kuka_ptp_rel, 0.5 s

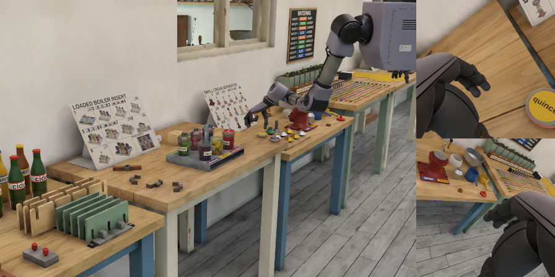R joints 14 19 127 17 -98 11, 496 -330 317, 6 0 -100, 100 0 6, 96, tips 15 -12 123, 26 105 124, 5 106 125, -16 106 122, -40 102 103. L joints 17 8 71 -24 -68 60, 545 420 74, -1 0 -100, -56 -83 0, 71, tips 15 -4 124, 24 -90 126, 5 -90 125, -11 -40 66, -27 -37 59. Torso joints 732. Base. Camera -1824 1138 709, 94 -18 -28, -19 -98 2

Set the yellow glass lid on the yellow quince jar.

R: PTP_REL {A1 -0.05, A2 0.01, A3 0.04, A4 0.01, A5 0.00, A6 0.02}
L: PTP_REL {A1 7.03, A2 -4.17, A3 -14.21, A4 -2.97, A5 10.62, A6 -4.56}
L: GRIP(70.7)
